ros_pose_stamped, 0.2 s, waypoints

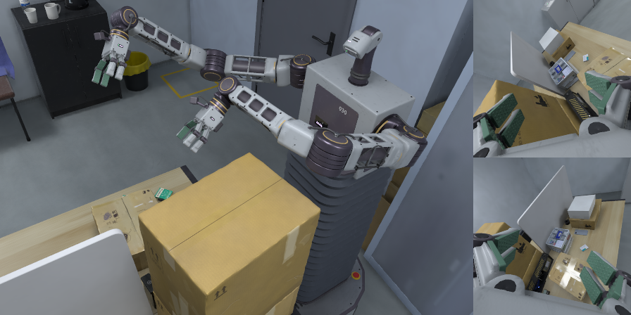R 762 -427 703, 59 59 -56, 22 -78 -58, 112. L 626 -138 583, 82 10 -56, -21 -86 -47, 112. Camera 1050 776 1468, -41 -60 -68, -84 54 3
right_pose: {position: {x: 0.7616, y: -0.4272, z: 0.7026}, orientation: {x: -0.883, y: -0.002, z: -0.333, w: 0.331}}
right_gripper: {position: 0.1119}
left_pose: {position: {x: 0.6259, y: -0.1380, z: 0.5830}, orientation: {x: -0.857, y: 0.209, z: -0.440, w: 0.167}}
left_gripper: {position: 0.1120}

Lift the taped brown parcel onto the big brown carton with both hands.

right_pose: {position: {x: 0.7865, y: -0.4277, z: 0.6935}, orientation: {x: -0.896, y: 0.041, z: -0.315, w: 0.310}}
left_pose: {position: {x: 0.6513, y: -0.1471, z: 0.5541}, orientation: {x: -0.850, y: 0.267, z: -0.431, w: 0.142}}
